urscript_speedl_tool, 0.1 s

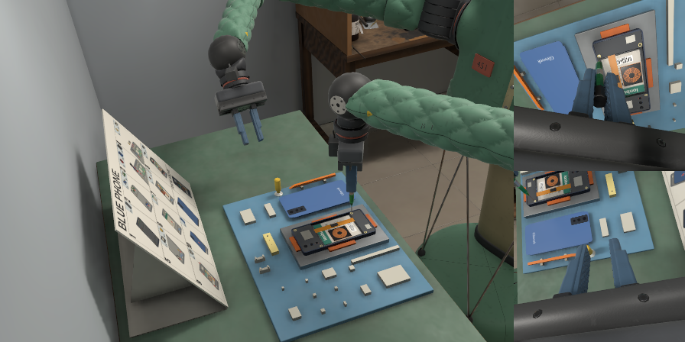R -79 671 1029, 22 71 -67, -95 0 -31, 24. L 128 714 888, 0 100 -1, -20 -1 -98, 12. Camera 829, -6 60 80, 99 10 0

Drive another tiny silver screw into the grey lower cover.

speedl(in_tool([-0.002, 0.004, 0.004, 0.00, 0.00, 0.00]), a=5) # right
rq_move(199) # right
speedl(in_tool([-0.002, 0.001, -0.015, 0.02, -0.02, -0.34]), a=5) # left
rq_move(255) # left
